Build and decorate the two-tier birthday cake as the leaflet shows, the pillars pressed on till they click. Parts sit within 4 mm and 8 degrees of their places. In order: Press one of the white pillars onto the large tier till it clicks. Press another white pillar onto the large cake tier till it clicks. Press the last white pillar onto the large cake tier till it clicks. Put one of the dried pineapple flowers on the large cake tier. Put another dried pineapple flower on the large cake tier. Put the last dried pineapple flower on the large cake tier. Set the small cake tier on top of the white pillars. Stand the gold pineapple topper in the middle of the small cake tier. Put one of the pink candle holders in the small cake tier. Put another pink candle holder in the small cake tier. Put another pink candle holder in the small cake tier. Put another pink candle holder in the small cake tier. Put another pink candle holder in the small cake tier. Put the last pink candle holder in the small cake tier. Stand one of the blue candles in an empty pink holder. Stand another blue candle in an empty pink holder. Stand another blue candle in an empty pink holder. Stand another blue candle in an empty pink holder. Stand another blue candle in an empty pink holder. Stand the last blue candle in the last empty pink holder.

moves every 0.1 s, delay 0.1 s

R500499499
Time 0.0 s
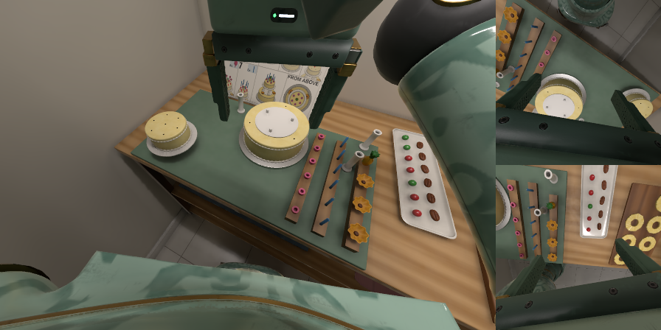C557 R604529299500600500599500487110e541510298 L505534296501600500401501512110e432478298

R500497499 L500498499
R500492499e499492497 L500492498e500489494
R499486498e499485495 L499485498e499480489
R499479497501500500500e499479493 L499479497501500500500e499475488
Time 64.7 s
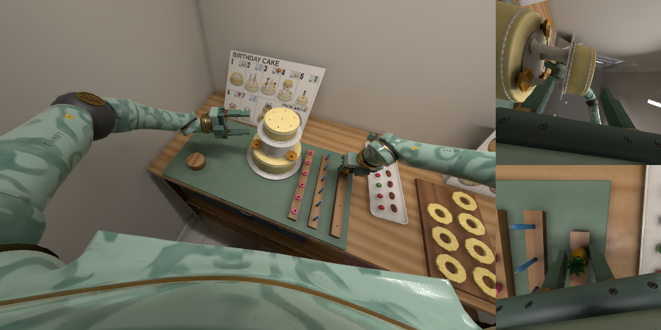C557 R595638336503597526599501487035e622545269 L495598363600498505498400501072e412550314

L461494511500481501500e459490486
R500500499500500500497 L461495513500481501500
L461496515500482501500
R500499500500500500497 L461500515500482501500
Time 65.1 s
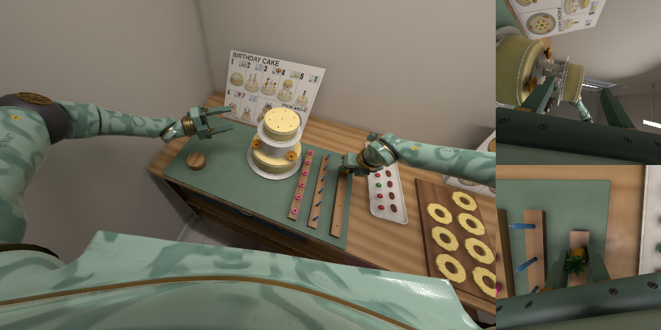C557 R595638336503597526599501487029e622545269 L479596368595499532499400500072e397546308

L462504514500482500500
R500500500500500499497 L469508510500484500500
L477509507500488500500
L489505504500494500500
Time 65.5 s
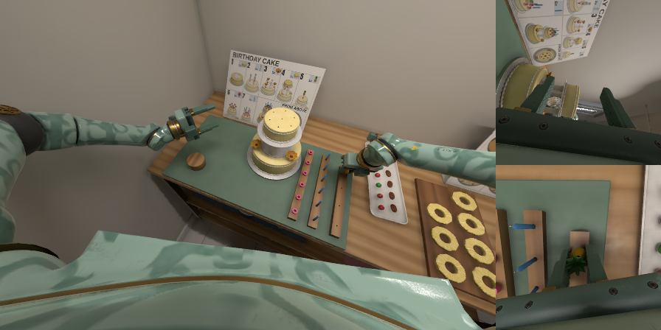C557 R595638336504597526599500487024e622545269 L467598373586500550500400500072e390547303

R500500499 L496502502
hold
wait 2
R500498500
R500488500
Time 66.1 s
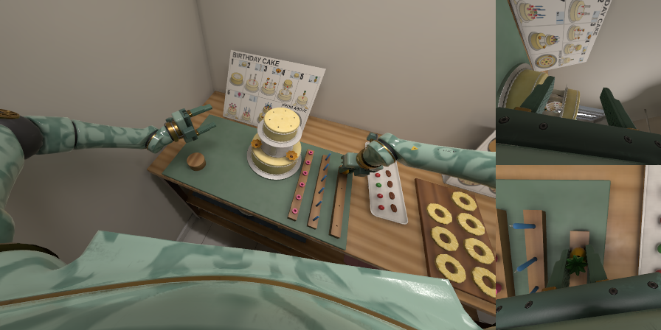C557 R595638336504597526599500487024e622545269 L465599374585500553500400500072e389549301

R498475500
R491464502
R483457505
R475456509
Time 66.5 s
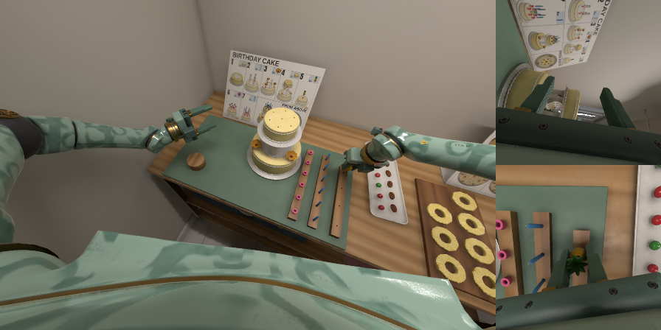C557 R593627336504597526599500486024e623539268 L465599374585500553500400500072e389549301

R470456511
R467457511
R466458511
R464459512
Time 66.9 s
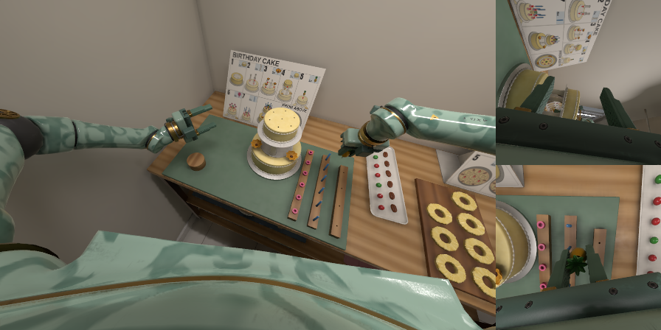C557 R580609341504597526599500486024e620531274 L465599374585500553500400500072e389549301

R464462512500499501500
R463463512
R461464513
R460467513
